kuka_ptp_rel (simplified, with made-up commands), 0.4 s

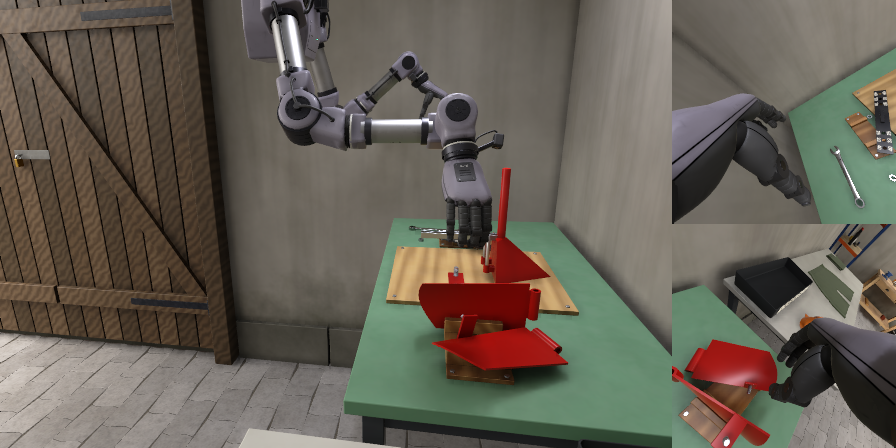R joints 6 32 83 3 -84 84, 430 -568 248, 3 15 -99, 8 -99 -15, 34, tips 15 22 125, 23 71 126, 5 71 125, -13 71 122, -33 73 109. L joints 8 6 124 5 -94 3, 474 290 395, 0 0 -100, -100 0 0, 96, tips 15 12 123, 26 -105 124, 5 -106 125, -16 -106 122, -40 -102 103. Torso joints 732. Base. Camera 246 -1377 516, -8 95 -29, 100 8 -3

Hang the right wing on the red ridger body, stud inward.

R: PTP_REL {A1 -0.09, A2 0.04, A3 0.06, A4 0.04, A5 0.00, A6 0.03}
R: GRIP(33.8)
L: PTP_REL {A1 -0.07, A2 -0.02, A3 0.06, A4 -0.01, A5 -0.01, A6 0.00}
SET_base({forward -16.9, left -7.8, turn_left 4.56})
